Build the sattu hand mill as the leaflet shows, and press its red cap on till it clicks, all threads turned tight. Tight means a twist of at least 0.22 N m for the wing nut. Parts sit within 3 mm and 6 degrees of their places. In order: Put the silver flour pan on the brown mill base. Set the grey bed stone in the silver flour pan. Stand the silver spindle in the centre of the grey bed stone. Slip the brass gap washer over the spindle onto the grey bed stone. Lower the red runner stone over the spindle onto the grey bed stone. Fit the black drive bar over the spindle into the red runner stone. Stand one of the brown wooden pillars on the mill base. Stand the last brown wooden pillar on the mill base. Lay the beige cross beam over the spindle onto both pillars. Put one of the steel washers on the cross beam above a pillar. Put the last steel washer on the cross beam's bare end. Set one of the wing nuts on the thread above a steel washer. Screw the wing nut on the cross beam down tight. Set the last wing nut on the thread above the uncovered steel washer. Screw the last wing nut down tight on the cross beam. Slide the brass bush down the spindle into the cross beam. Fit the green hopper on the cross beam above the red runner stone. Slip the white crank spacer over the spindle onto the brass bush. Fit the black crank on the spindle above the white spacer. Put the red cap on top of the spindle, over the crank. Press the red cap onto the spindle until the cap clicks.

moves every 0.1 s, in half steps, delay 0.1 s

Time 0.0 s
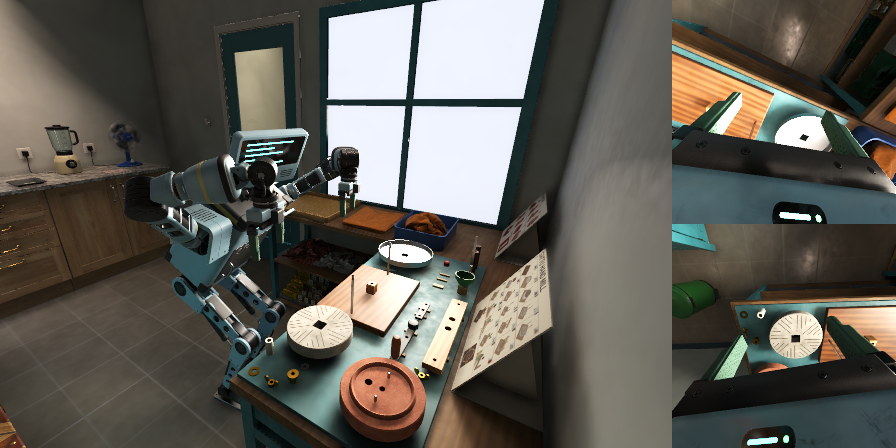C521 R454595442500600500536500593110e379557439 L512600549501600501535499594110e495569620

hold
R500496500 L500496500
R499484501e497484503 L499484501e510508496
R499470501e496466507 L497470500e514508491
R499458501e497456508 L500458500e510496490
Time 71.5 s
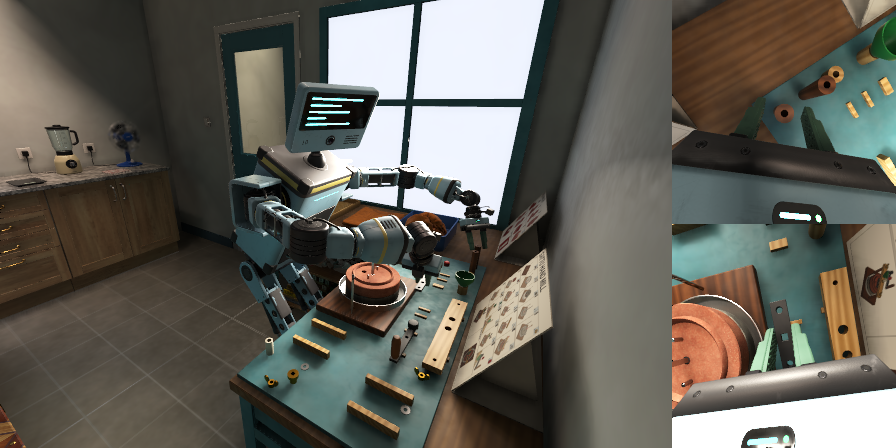C521 R571631467524589540585501448022e483579426 L651637542511587452402500478050e585577616

R456414524e470456485
R448422530500498500500e467462485
R438432534501498501500e460462483
R432438537
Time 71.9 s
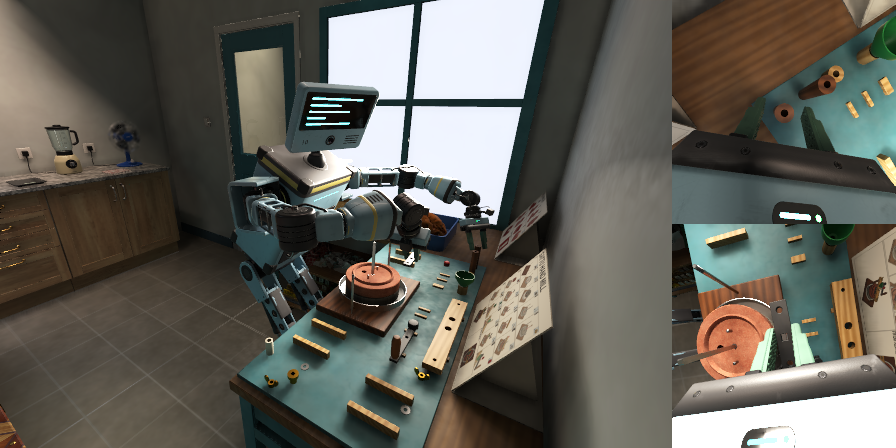C521 R560612473524589540586500449022e477569422 L651637542511587452402500478050e585577616

R427446540501498501500
R424454543500496500500
R422466544
R427482543
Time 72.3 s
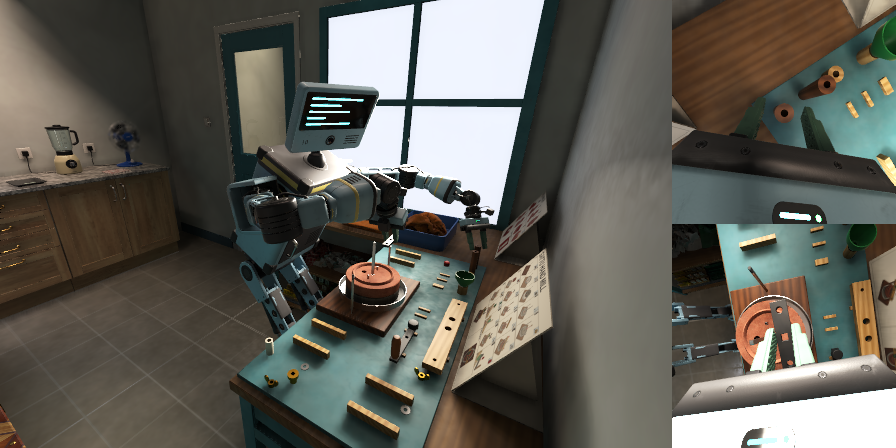C521 R544601482523589540587500450022e467563419 L651637542511587451402500478050e585577616

R449508531501498501500
R475528514e486504494
R492524506
hold
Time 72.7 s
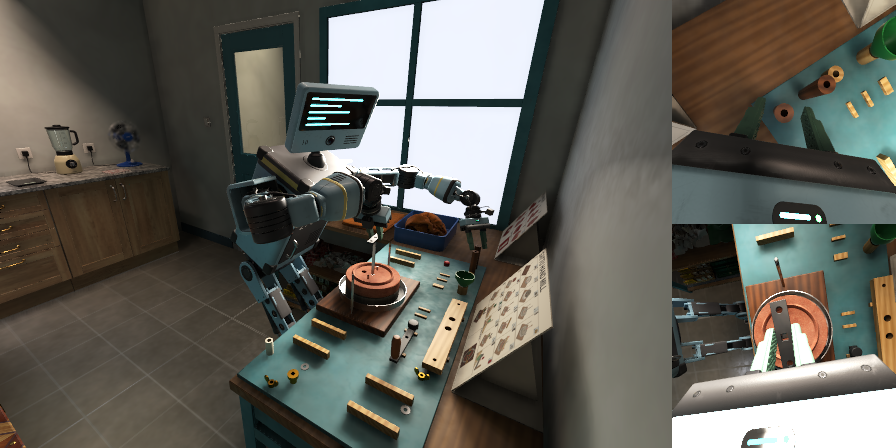C521 R534604487522589541587501451022e462562417 L651637542511587452402500478050e585577616

hold
hold
R500506500500502500500
R500510500501506499500
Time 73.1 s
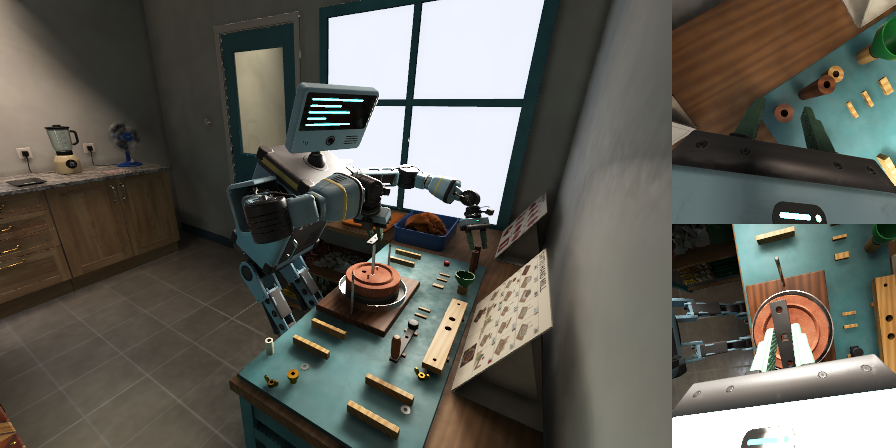C521 R534604487522589541587501451022e462562417 L651637542511587452402500478050e585577616

R499512499
R499510499
R500506500
hold
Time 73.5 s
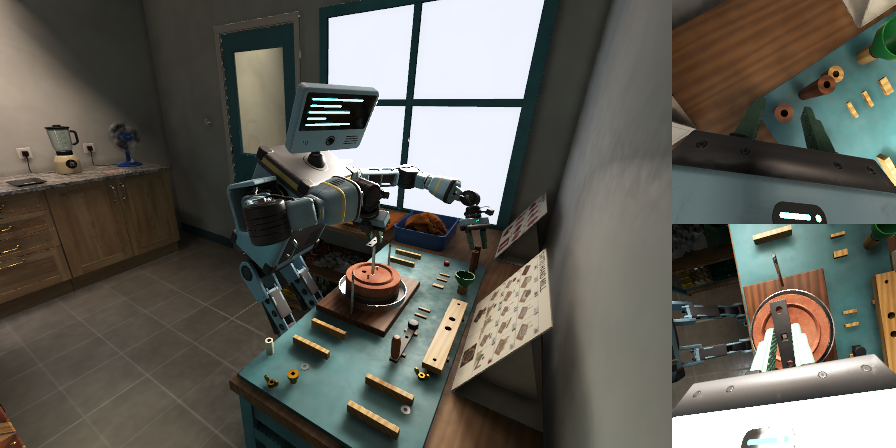C521 R534606487524588541586501449022e461563416 L651637542511587452402500478050e585577616

hold
R500500500
R500504500 L500502500
R500520500 L500512500
R500540500499500501500 L499520499499500501460
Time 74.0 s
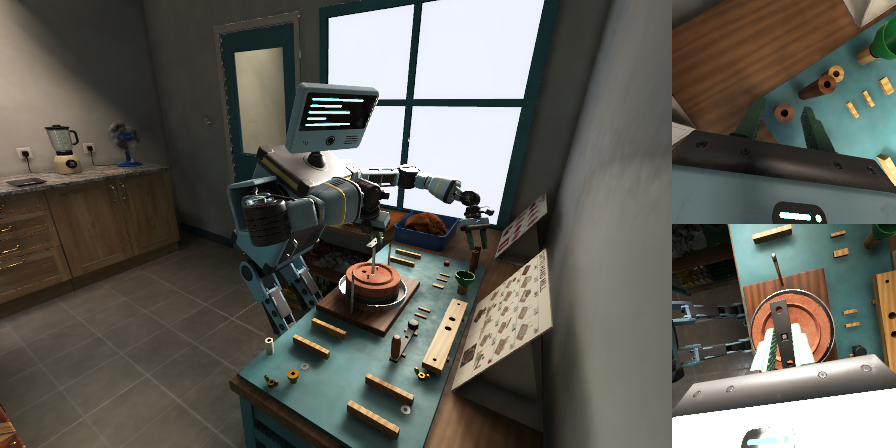C521 R534607487524588541586501449022e461563416 L651637542511587452402500478050e585577616

R500552500499502501500 L500514497499500501460
R500554500500502500500 L501504499500500500460
R500556500 L500500500500500500467
R500556500500502500500
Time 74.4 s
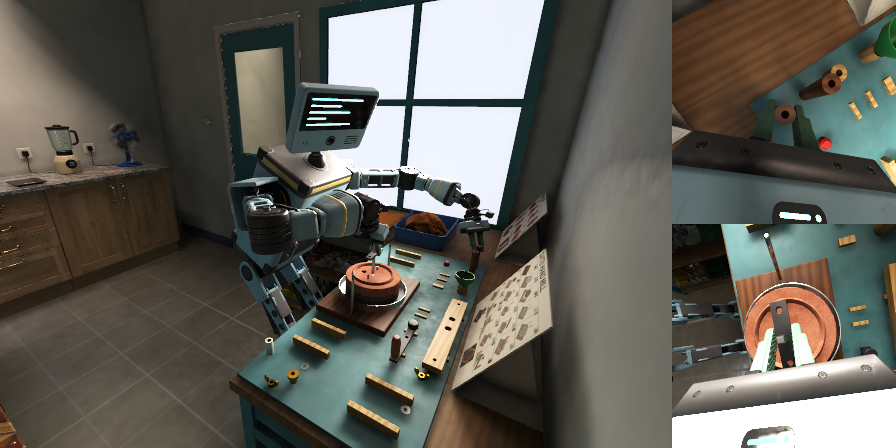C521 R534619487523588540585501448022e462568416 L651640541510587451402499478023e586579616

R500554500500504500500e503522500
R500552500e503516500
R499542499
R500530497
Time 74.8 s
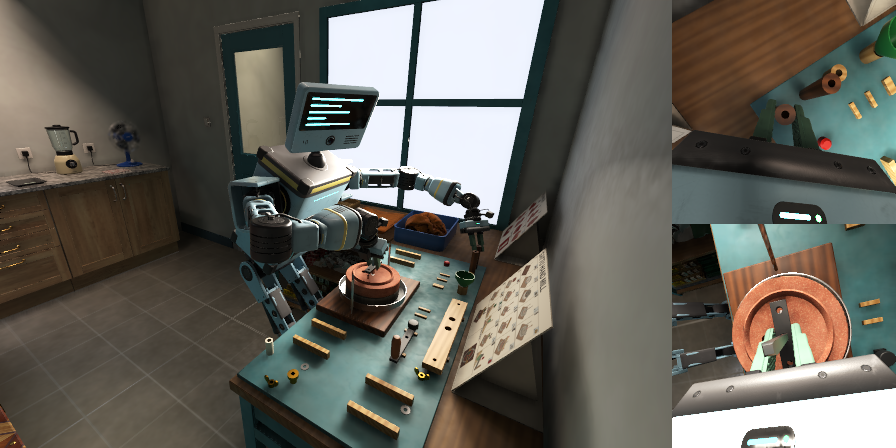C521 R534631487524589540584501447022e462573415 L651640541510586451403499478023e586579616

R501524499
R500522500
R500514500
hold
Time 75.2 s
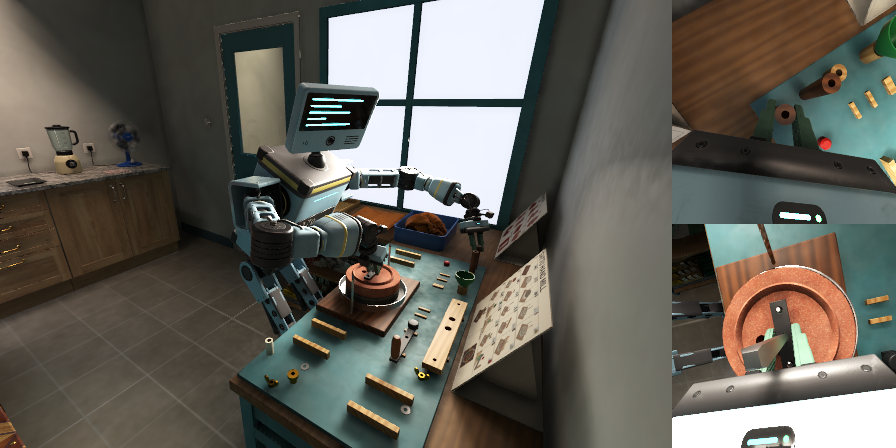C521 R534636487524588540584501446022e462577415 L651640541510587451403499478023e586579616

hold
hold
R500500500500500500516
hold
hold
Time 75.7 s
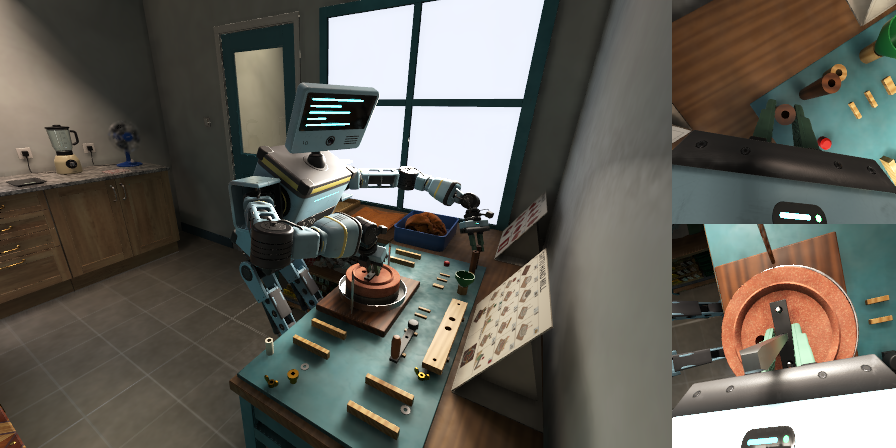C521 R534636487524588540584501446030e462577415 L651640541510587451402499478023e586579616

hold
R497496497 L500494500
R493478490 L500474500
R489458480 L494450500501502499500e497470508
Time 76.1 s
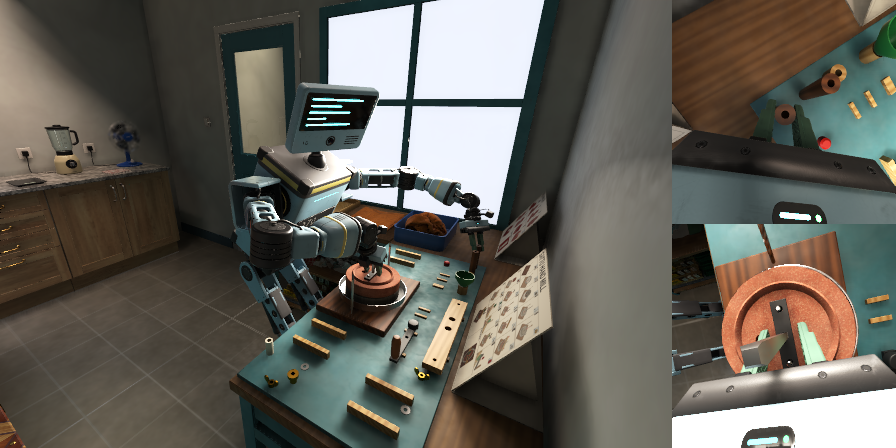C521 R533636487524588540584501446038e462577415 L651639541510587451403499478023e586579616

R486440469499500499500 L477430494501506499500e493460518
R493434456497500497500 L458424489500510500500e492458525
R513448439499500496500 L438434483499512501500
R537472426497500494500 L422446479499512501500
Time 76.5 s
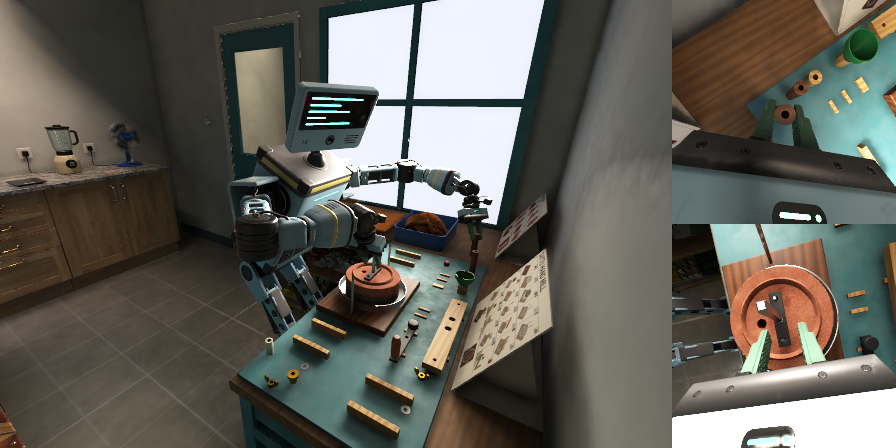C521 R532623478526588539584499446038e455571414 L644624540509587451401500483023e584571620

R555500425497500494500 L414452476500514500500
R562522429496500496500 L409456475500514500500
R566534433494500494500e533512507 L408460476501514501500
R568538440496500493500 L408462476500514503500
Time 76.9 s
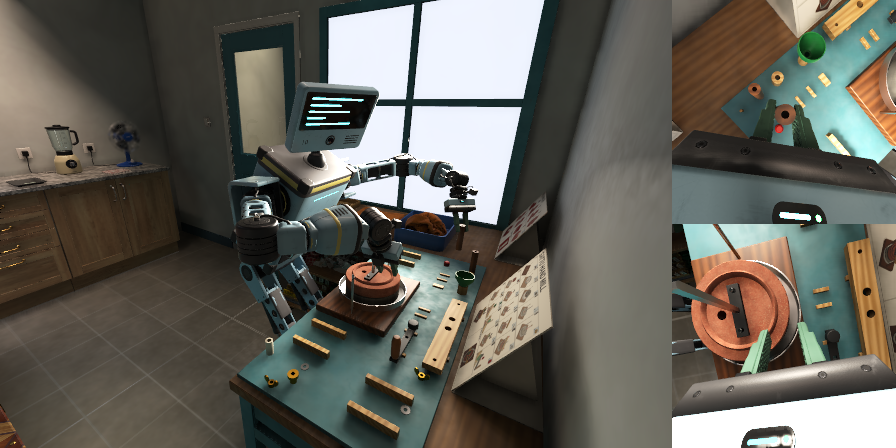C521 R544624462529588537584494447038e455573414 L625614535504587450400501493023e582565627

R562540446497500494500 L408464473499514501500
R555538453497500494500 L407466475500514500500e493478507
R542528466 L407466475500514500500e493472501
R527518479497502497500 L407466475500514500500
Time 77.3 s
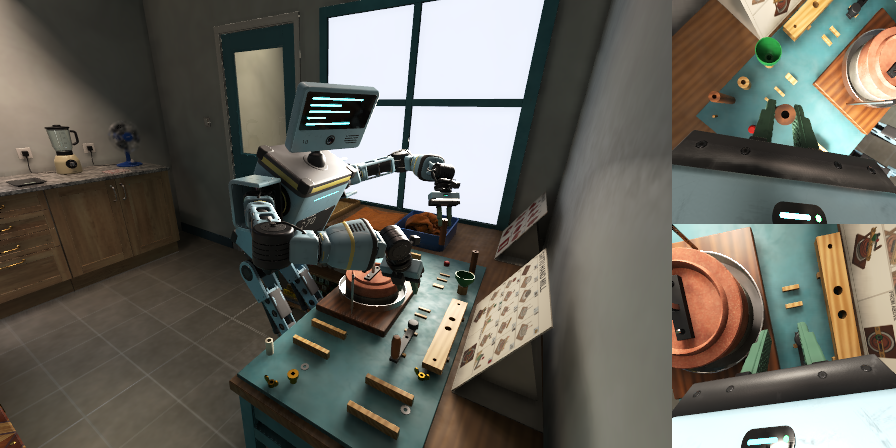C521 R557632451532588535584490447038e463577416 L604606529499587450400501503023e580561630

R513508490 L407466475500514503500
L407464475499514501500
L407468475500514500500
L407468475500512500500
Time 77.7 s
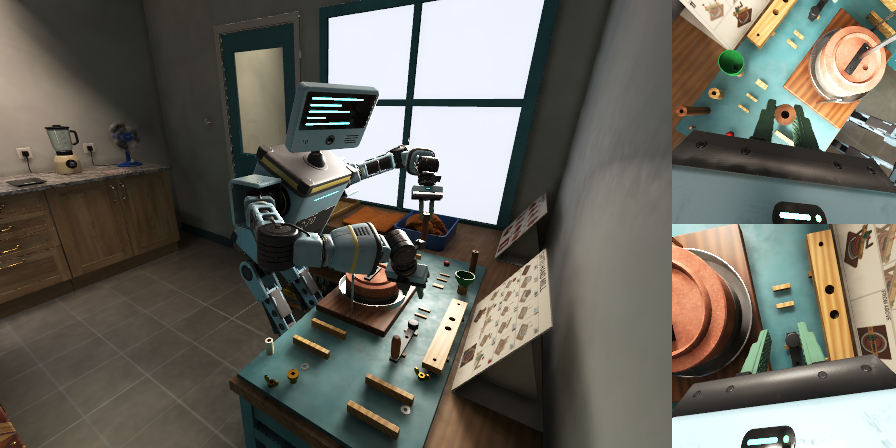C521 R560634449533588534584489447038e465579417 L583598524494587451401501514023e579556628

L407470475501512501500e497466475
L404478475501514501500e496462467
L407490475500514500500
L418504478499512501500
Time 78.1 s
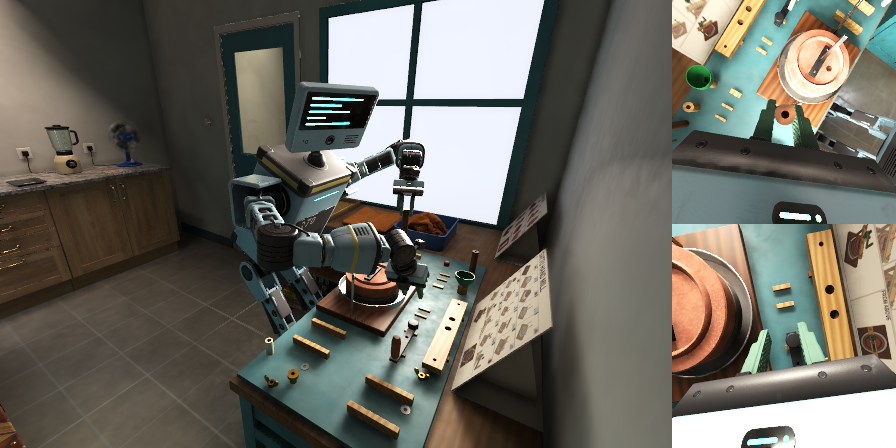C521 R560634449533588534584489447038e465579416 L562593518489587452403501523023e579548622

L446520486499510501500
L473530493
L490520499
L497506500500502500500
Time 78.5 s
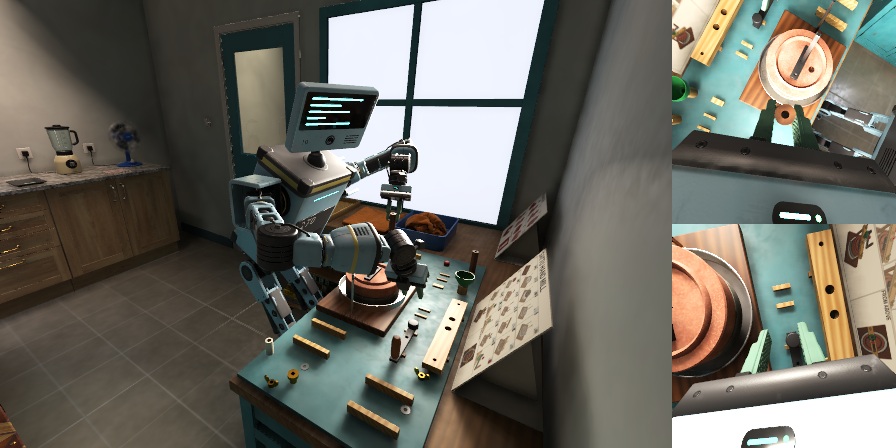C521 R560634449533588534584489447038e465579416 L552598515486587453404500529023e579547616

hold
hold
L501508499
L500516497
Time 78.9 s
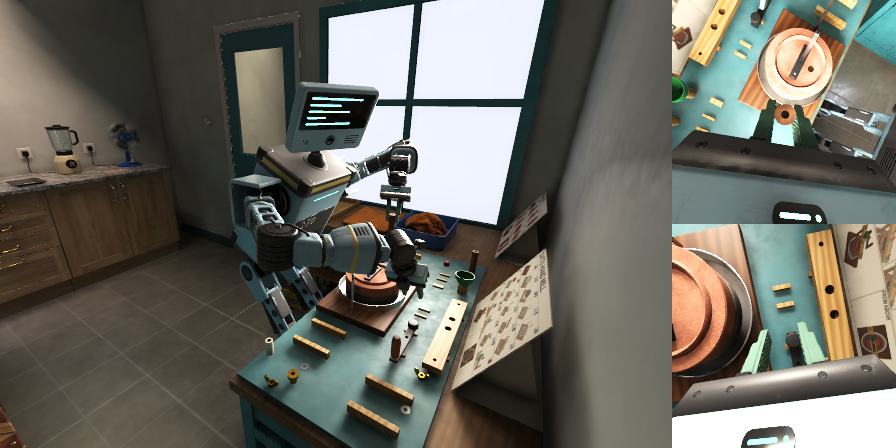C521 R560634449533588534584489447038e465579416 L552598515486587453404501529023e580547616

L500522497
L500522500
L501522501
L501520501
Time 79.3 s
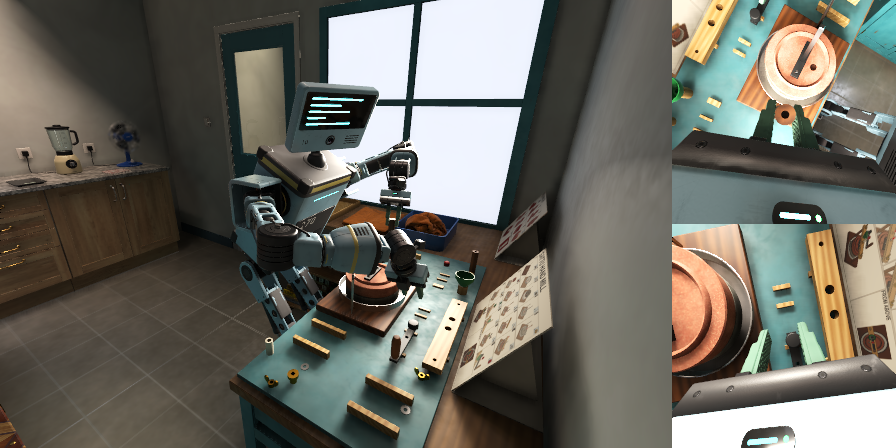C521 R560634449533588534584489447038e465579416 L552602515486587453404501529023e580549615

L500512500
hold
hold
L500518500e500500497
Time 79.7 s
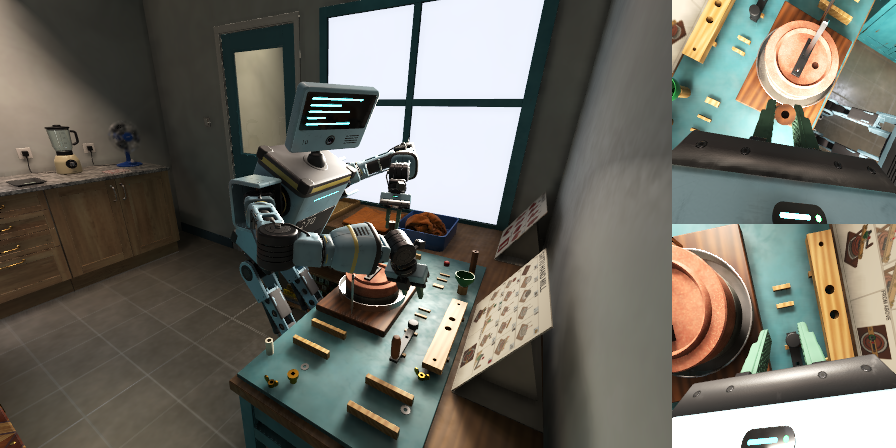C521 R560634449533588534584489447038e465579416 L552605515486587453404501529023e581550615

L500538500
L500550500
L500556500
L500558500
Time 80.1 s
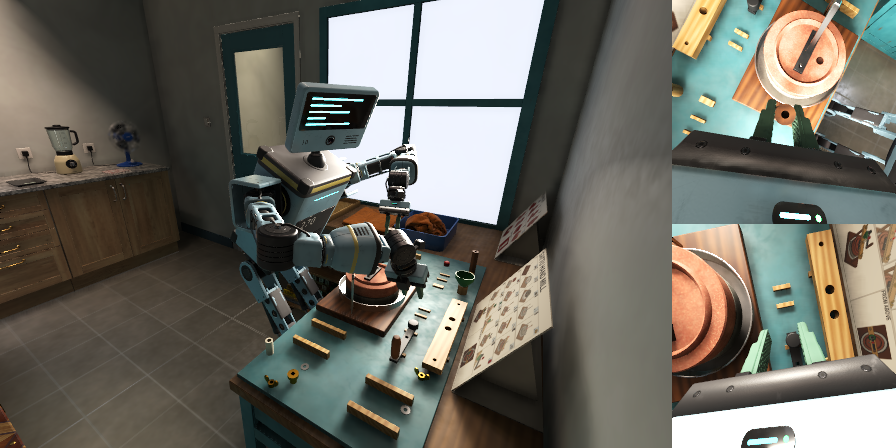C521 R560634449533588534584489447038e465579416 L552613515486587453404501529023e582553614

L500560500e507520487
L500560500
L500554500
L499542501
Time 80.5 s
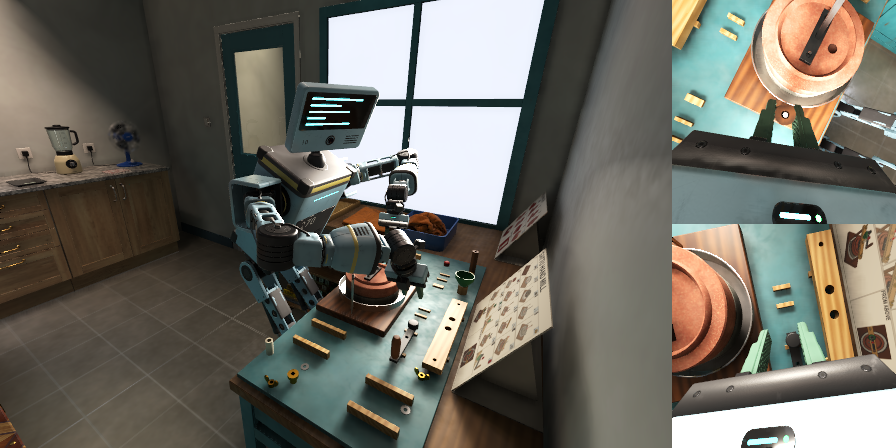C521 R560634449533588534584489447038e465579416 L552627515486587453404501529023e584558612

L500530500
L500524500
L500522500
L500512500
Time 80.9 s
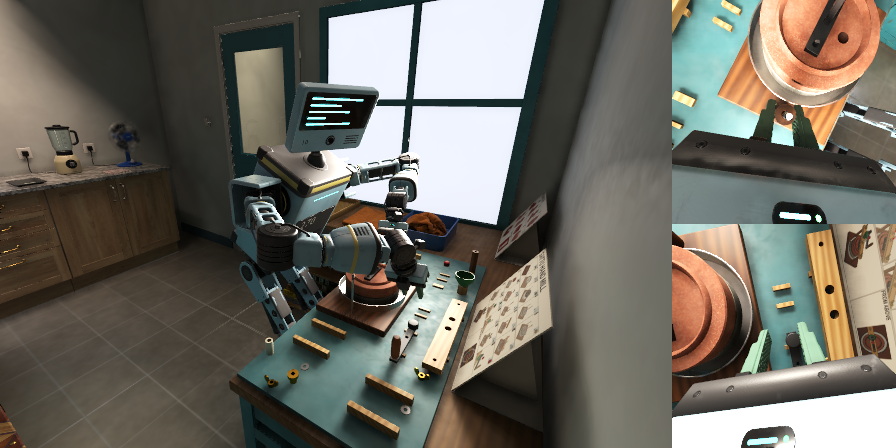C521 R560634449533588534584489447038e465579416 L552634515486587453404501529023e585562610

hold
hold
L500500500500500500517
hold
hold
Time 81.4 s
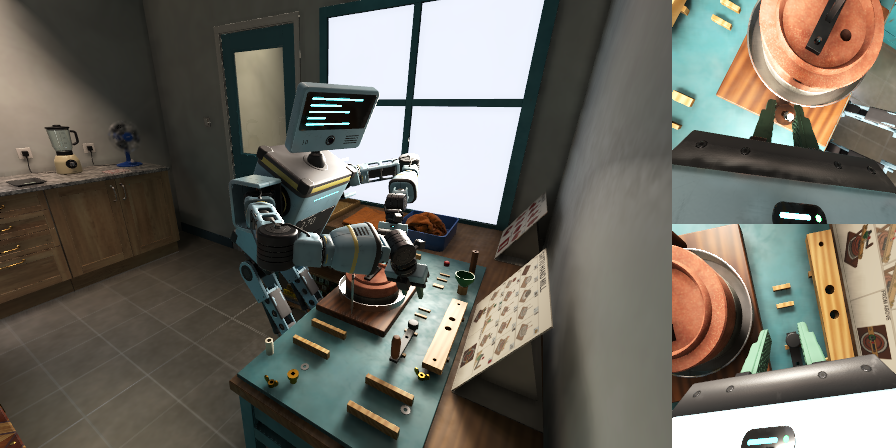C521 R560634449533588534584489447038e465579416 L552634515486587453404501529027e585563610

hold
L501490507
L504472516e494480525
R500500500 L516452527499498501500
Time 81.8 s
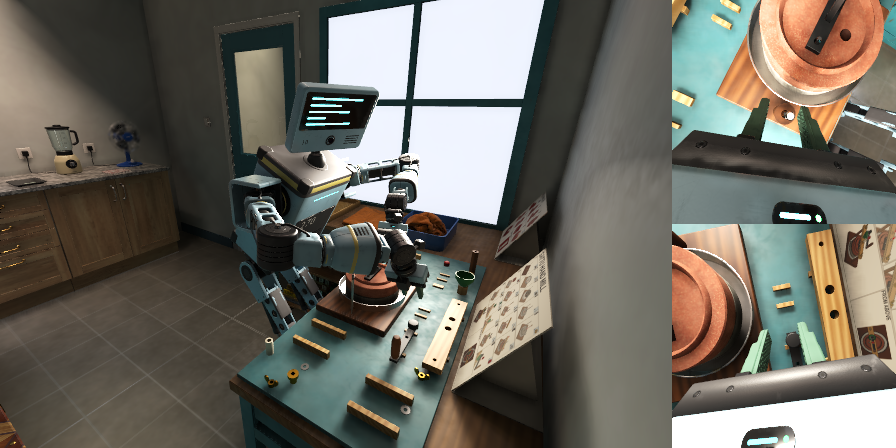C521 R560634449533588534584489447038e465579416 L552634515486587453404501529040e585563611

L530438535499496501500
L552442535497494500503
L578460527494494500500
L596480517494492503504
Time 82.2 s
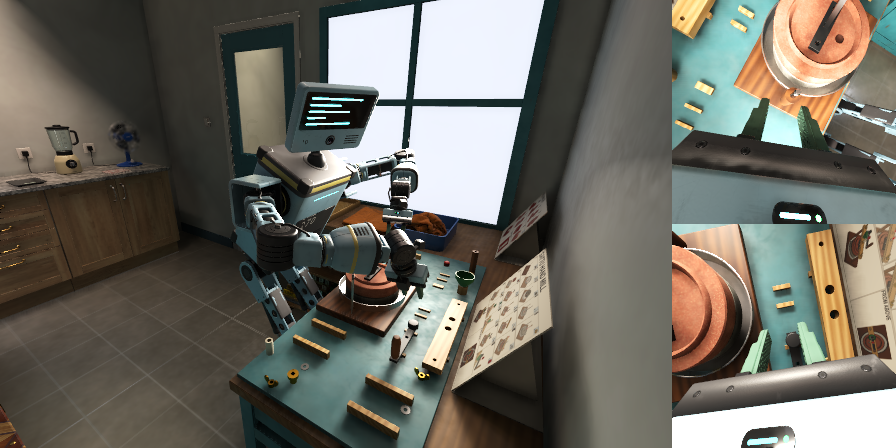C521 R560634449534588534584489447038e465579416 L559622522487586451404501527040e582559623

L602492511494492503500e493516530
L603498507493492501500e496514518
L603500507494492500500
L603504507494492500503
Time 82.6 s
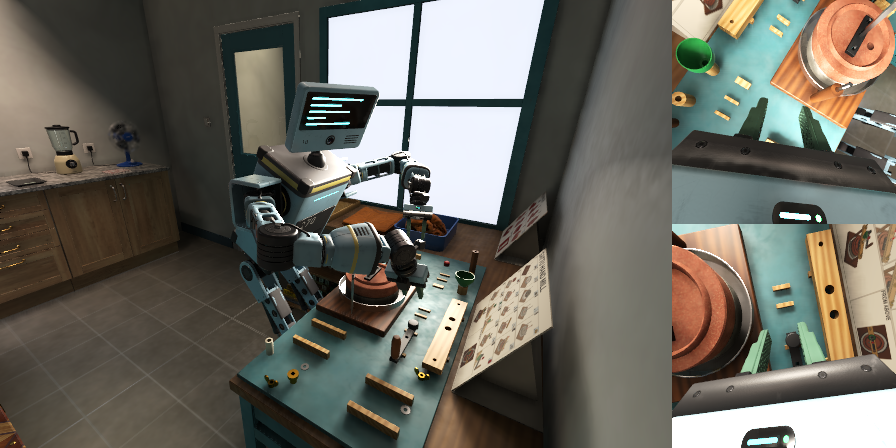C521 R560634449534588534584489447038e465579416 L581619525488583446402500521044e580563631

L603504504494492500500
L605508503493490501500
L605506503493490501500
L603508504494492500503e510516476
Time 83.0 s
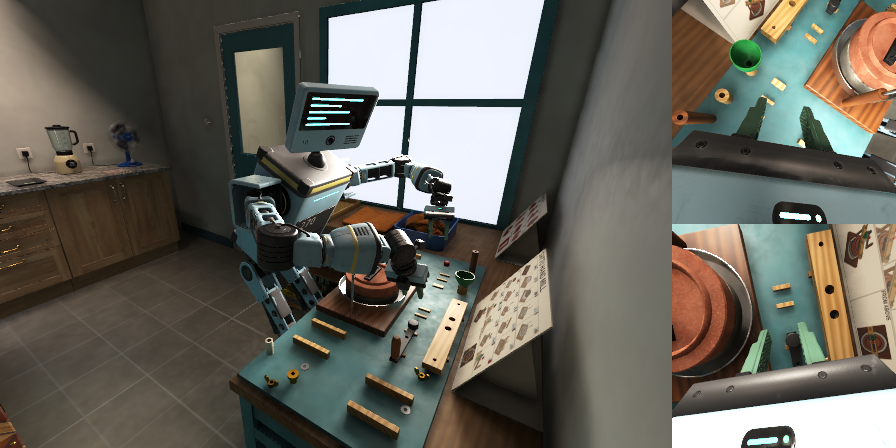C521 R560634449534588534584489447038e465579416 L604619526491580441401499515047e581568630

L602512503493492499500e511516469
L600518504493492499500e511520466
L600524504494490500500
L589538504494490500500
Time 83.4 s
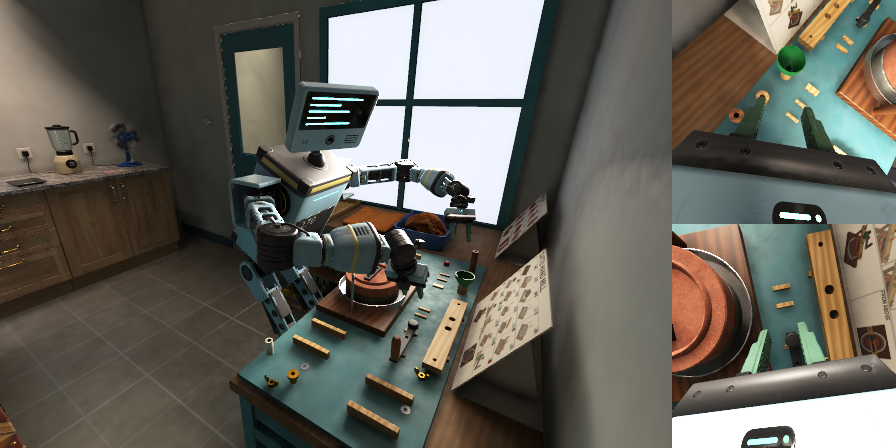C521 R560634449534588534584489447038e465579416 L626622527494577436400500510050e584572624

L566552501494492500500
L538560501
L516550501499498499500
L503530500
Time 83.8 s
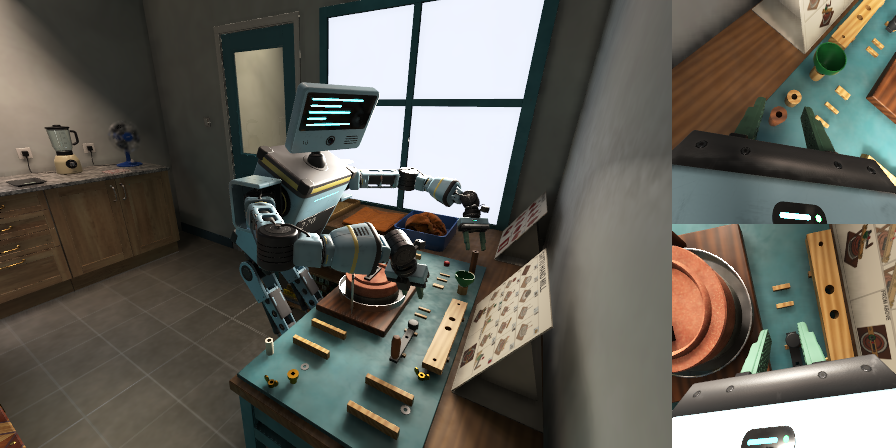C521 R560634449533588534584489447038e465579416 L641632527496575434400499505050e586581615

L500514500
hold
hold
hold
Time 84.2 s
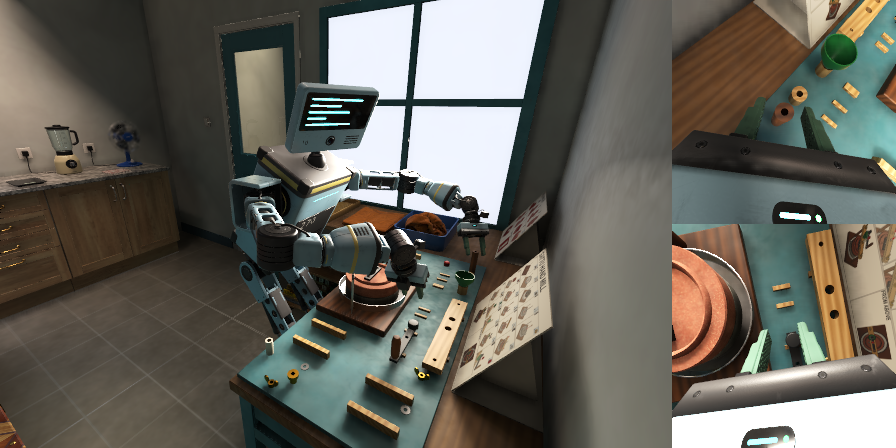C521 R560634449533588534584489447038e465579416 L642637527497574433400499504050e586583614

L500510500
L499520499500498500460
L499516499500498500460
L500506500500500500460
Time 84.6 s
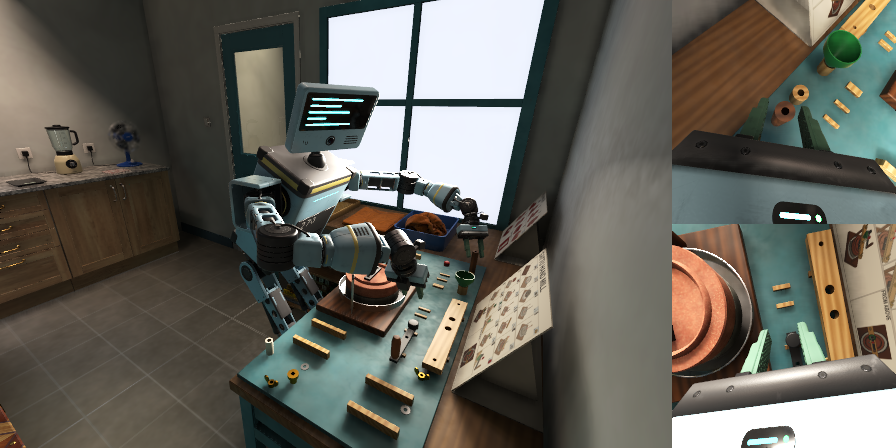C521 R560634449533588534584489447038e465579416 L641639527497574433400499503034e586584614

L500500500500500500473
hold
hold
L500496500
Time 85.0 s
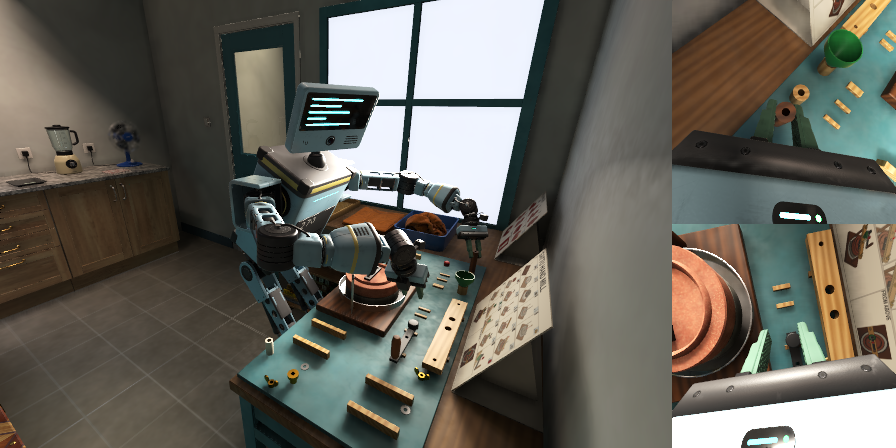C521 R560634449533588534584489447038e465579416 L641639527497574433400499503021e586584614

L500478500
L499456499
L484436490
L465428479e497452517
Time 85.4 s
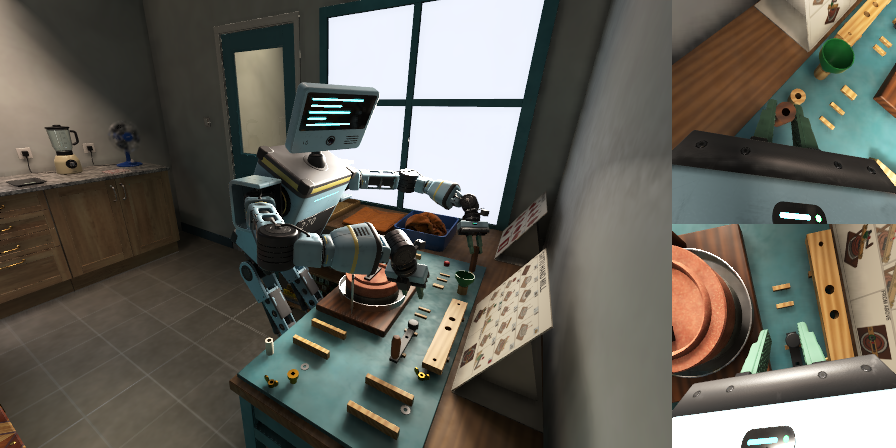C521 R560634449533588534584489447038e465579416 L641633527497574433400499503021e586582615

L443434466
L428448459
L421462455
L418464452
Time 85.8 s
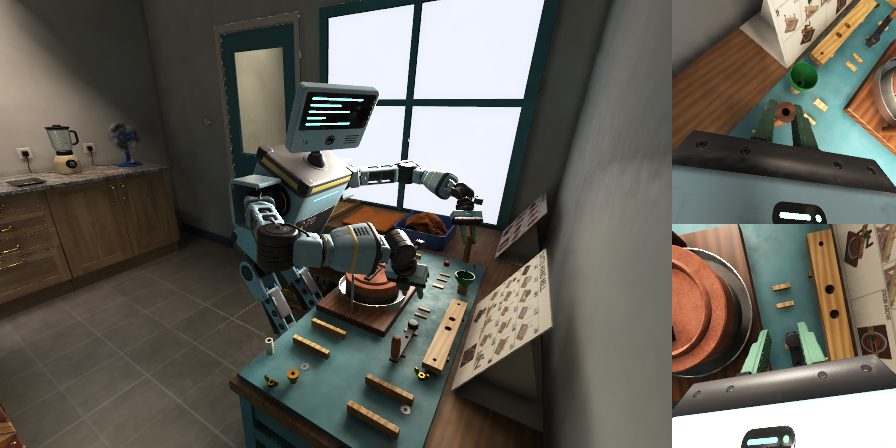C521 R560634449533588534584489447038e465579416 L628620519498575433400500503021e585572619

L415470449500502500500
L415474449
L414476451e497462480
L415474452e496456476
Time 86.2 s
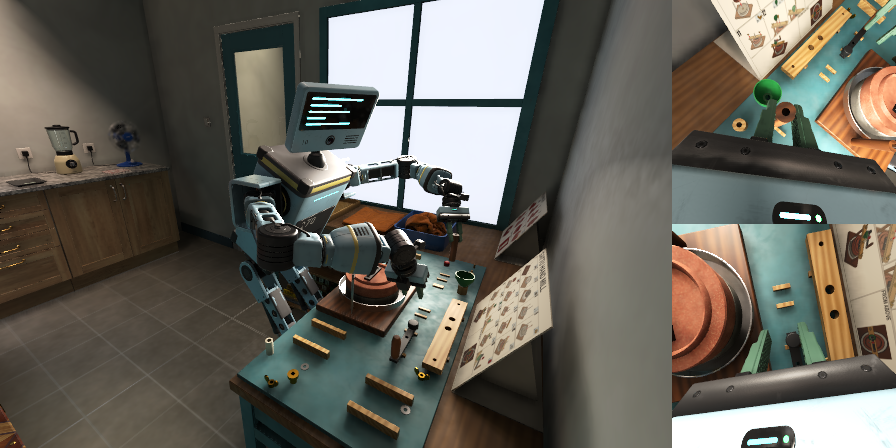C521 R560634449533588534584489447038e465579416 L609613508498575433400500503021e584566618

L416474451
L416474451
L414478451
L415476449
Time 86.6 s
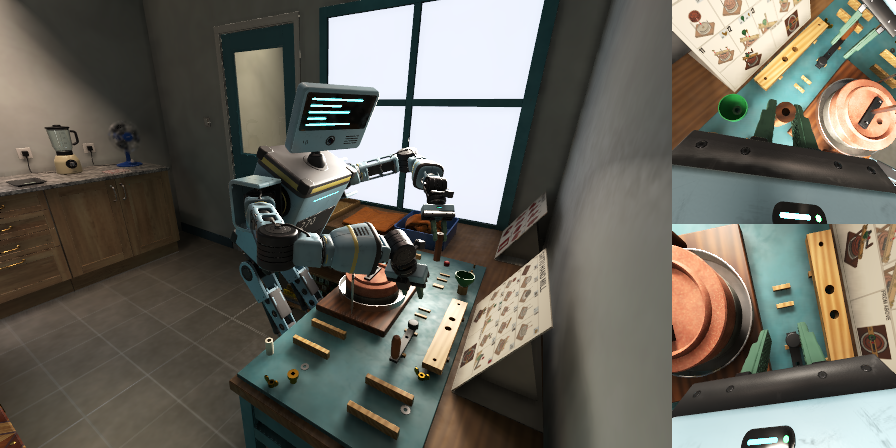C521 R560634449533588534584489447038e465579416 L590608497498575434400500503021e583556611

L416476451e484448445
L415476452e480446443
L414474451e479454442
L416476451
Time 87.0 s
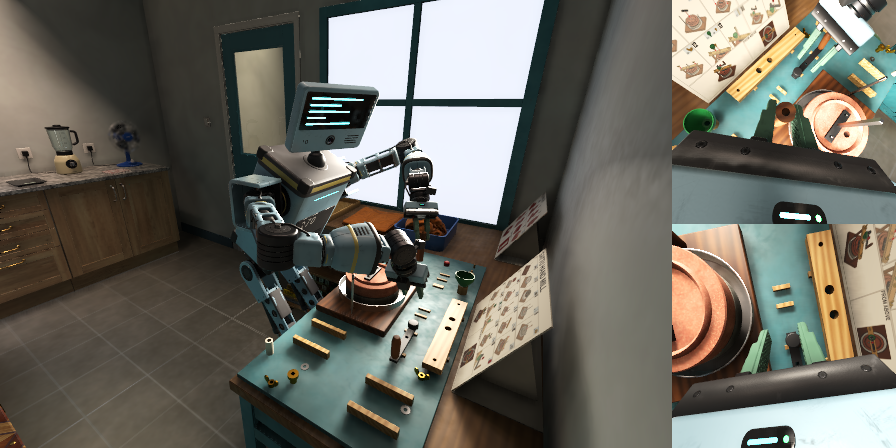C521 R560634449533588534584489447038e465579416 L571603486499575434400501503021e580545599

L416476451
L416476451
L415474449e460460435
L415474449e457464435
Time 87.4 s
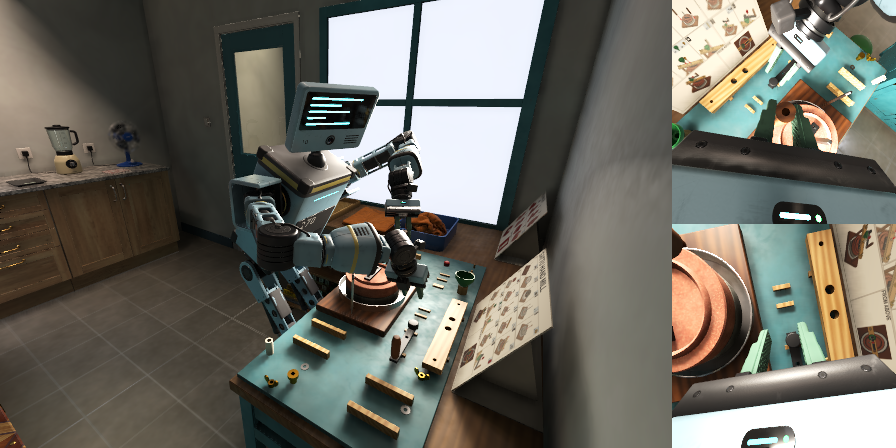C521 R560634449533588534584489447038e465579416 L553598475499575434400501503021e574537585

L415478452e470490436
L415478452e470496436
L416482451
L415486449
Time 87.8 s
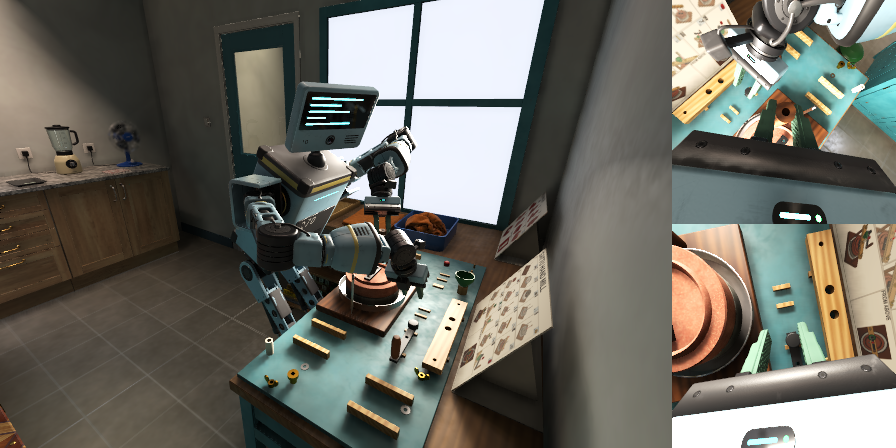C521 R560634449533588534584489447038e465579416 L534593464499575434400501503021e566533571

L416498451e462512431
L423510455e464520434
L448524468e472514452
L473532485
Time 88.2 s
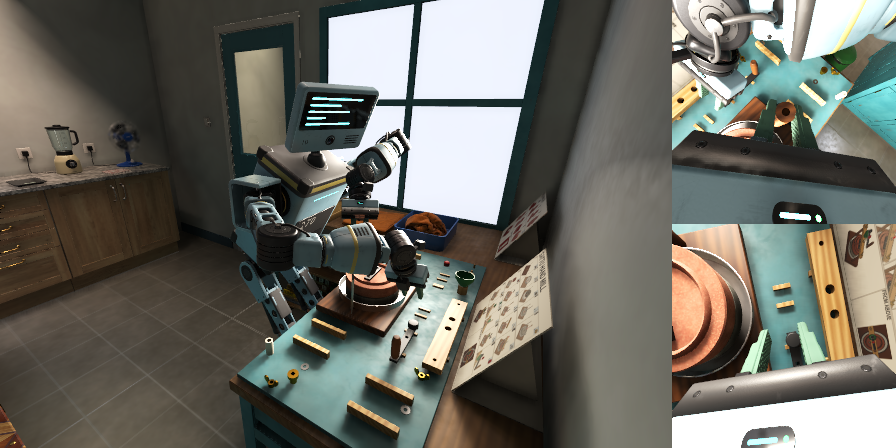C521 R560634449533588534584489447038e465579416 L516594454499575434400501503021e557534556

L490524496
hold
hold
hold
L499510501
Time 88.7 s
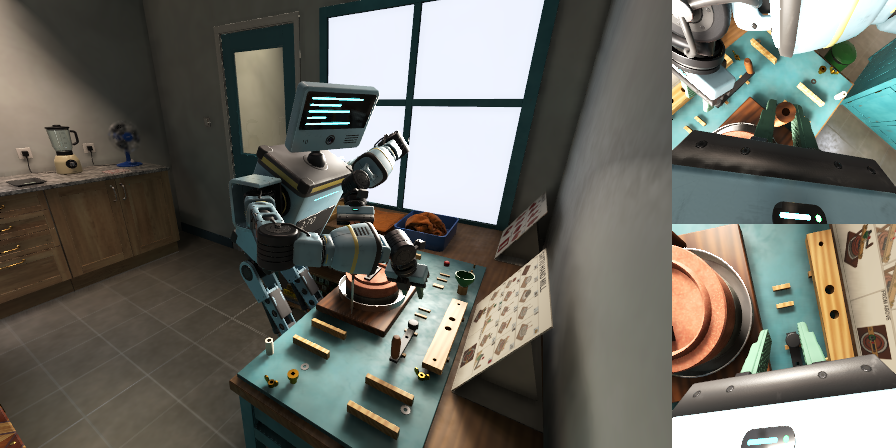C521 R560634449533588534584489447038e465579417 L514597453499575433400501503021e555535552

L499518501
L499522501
L501522501
L501522499
